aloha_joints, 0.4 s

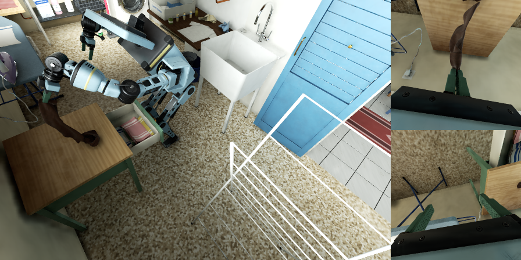R joints 117 76 -51 140 91 -100 62, 407 -316 963, 41 0 -91, 0 100 0, 110. L joints 136 17 -65 60 64 -90 32, 736 143 1086, 59 -6 -80, 11 99 0, 4. Torso joints 291. Base. Camera 645 1052 1806, -43 -40 -81, -77 62 10
[2.370, 0.294, -1.136, 1.047, 1.116, -1.565, 0.559, 0.04, 2.038, 1.319, -0.895, 2.443, 1.586, -1.753, 1.081, 1.00, 0.291, 0.000, 0.000, 0.000]

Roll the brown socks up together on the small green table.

[2.429, 0.242, -1.120, 0.949, 1.077, -1.537, 0.539, 0.04, 2.034, 1.320, -0.898, 2.445, 1.582, -1.749, 1.081, 1.00, 0.292, 0.000, 0.000, 0.000]
